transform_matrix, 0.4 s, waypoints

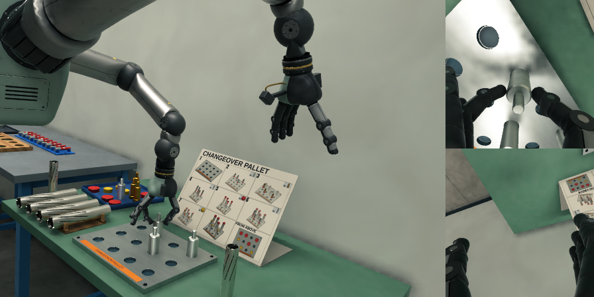R 563 -426 425, 35 0 -94, 1 100 0, 126, tips 0 -75 145, 23 74 147, 0 74 147, -23 74 147. L 459 35 71, -1 3 -100, 91 -42 -2, 31, tips 0 24 145, 23 -85 143, 0 -25 147, -23 -78 145. Base. Camera -30 -970 524, 56 81 -18, 83 -55 12
right matrix: -0.938 0.006 0.348 0.563 0.007 1.000 0.002 -0.426 -0.348 0.004 -0.938 0.425; gripper: 0.126; thumb: 0.000 -0.075 0.145; index: 0.023 0.074 0.147; middle: 0.000 0.074 0.147; ring: -0.023 0.074 0.147
left matrix: 0.422 0.906 -0.011 0.459 0.906 -0.422 0.031 0.035 0.024 -0.023 -0.999 0.071; gripper: 0.031; thumb: 0.000 0.024 0.145; index: 0.023 -0.085 0.143; middle: 0.000 -0.025 0.147; ring: -0.023 -0.078 0.145
base: 0.000 0.000 0.000

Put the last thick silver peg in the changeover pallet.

right matrix: -0.937 0.006 0.348 0.563 0.007 1.000 0.002 -0.426 -0.348 0.004 -0.937 0.425
left matrix: 0.508 0.861 -0.013 0.461 0.861 -0.508 0.028 0.090 0.017 -0.025 -1.000 0.113; gripper: 0.045; thumb: 0.000 0.032 0.145; index: 0.023 -0.097 0.134; middle: 0.000 -0.031 0.147; ring: -0.023 -0.100 0.131
